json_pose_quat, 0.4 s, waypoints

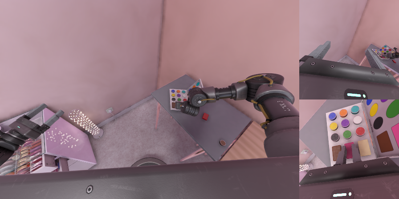R 537 -259 34, 66 -10 -75, -15 -99 0, 17. L 392 435 255, 91 -41 -7, -40 -91 9, 110. Camera 124 -4 649, 61 -3 -79, -6 -100 0
{"right": {"position": [0.537, -0.259, 0.034], "rotation": [0.026, 0.933, -0.069, 0.353], "gripper": 0.017}, "left": {"position": [0.392, 0.435, 0.255], "rotation": [0.173, 0.721, -0.122, 0.660], "gripper": 0.110}}

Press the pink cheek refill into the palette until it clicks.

{"right": {"position": [0.539, -0.260, 0.012]}}
